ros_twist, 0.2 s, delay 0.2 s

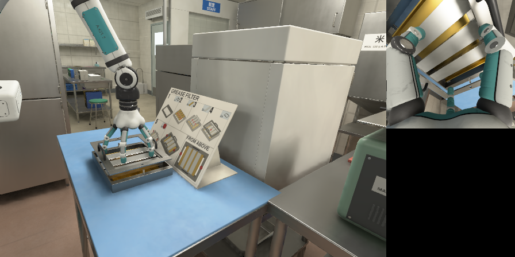R 463 -153 81, 1 0 -100, 0 -100 0, 148, tips 0 -82 146, 83 -27 146, 48 66 147, -48 66 146, -84 -27 146. Base. Camera 221 -859 408, 56 77 -32, 82 -58 4

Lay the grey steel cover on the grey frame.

twist: {linear: {x: 0.002, y: -0.003, z: -0.001}, angular: {x: -0.01, y: 0.01, z: 0.00}}
gripper: {position: 0.148}
thumb: {thumb_x: 0.000, thumb_y: 0.000, thumb_z: 0.000}
index: {index_x: 0.000, index_y: 0.000, index_z: 0.000}
middle: {middle_x: 0.000, middle_y: 0.000, middle_z: 0.000}
ring: {ring_x: 0.000, ring_y: 0.000, ring_z: 0.000}
little: {little_x: 0.000, little_y: 0.000, little_z: 0.000}
cmd_vel: {linear: {x: 0.000, y: 0.000}, angular: {z: 0.00}}
